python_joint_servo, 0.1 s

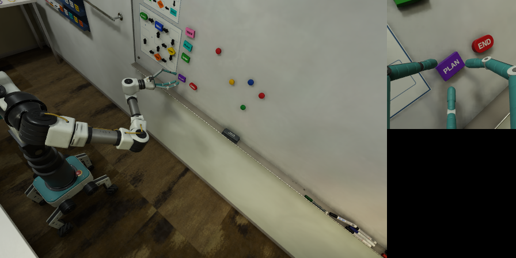R joints 65 35 -78 97 -28 -87 -118, 805 -236 1000, 89 -45 2, -23 -48 -85, 54, tips 0 -34 199, 29 16 199, -29 17 200. Torso joints 255. Base. Camera 22 -830 1819, 55 26 -79, 63 -76 19
arm.servo_j([1.135, 0.618, -1.363, 1.701, -0.489, -1.524, -2.063])
arm.gripper.move(0.054)
arm.move_thumb(0.000, -0.034, 0.199)
arm.move_index(0.029, 0.016, 0.199)
arm.move_middle(-0.029, 0.017, 0.200)
torso.move(0.255)
base.move(0.000, 0.000, 0.000)

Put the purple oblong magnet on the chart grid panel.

arm.servo_j([1.155, 0.612, -1.370, 1.622, -0.493, -1.460, -2.057])
arm.gripper.move(0.055)
